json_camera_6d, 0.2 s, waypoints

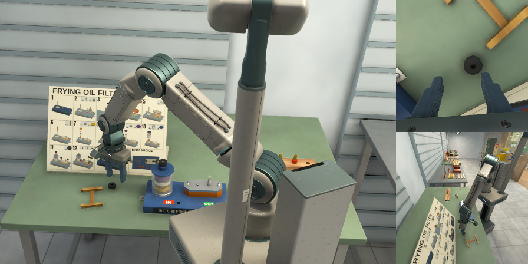R -290 156 1593, -3 84 54, -87 -28 39, 48. Base. Camera 1060, 4 -84 -54
{"arm": {"position": [-0.290, 0.156, 1.593], "rotation": [-0.483, 0.459, -0.746, -0.875, -0.281, 0.394], "gripper": 0.048}, "base": [0.000, 0.000, 0.000]}

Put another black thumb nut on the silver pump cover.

{"arm": {"position": [-0.308, 0.169, 1.604], "rotation": [-0.332, 0.501, -0.799, -0.943, -0.202, 0.266], "gripper": 0.048}, "base": [0.000, 0.000, 0.000]}
